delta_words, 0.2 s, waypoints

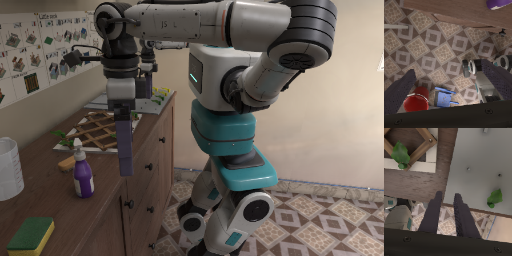R -201 427 1298, 0 100 0, 8 0 100, 23. L -128 291 499, 0 100 0, -20 0 98, 128. Base. Camera 529, 2 42 91, 100 -4 0

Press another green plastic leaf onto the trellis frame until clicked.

R right 18 down 4 away 48 cw 2 L right 0 B500500500
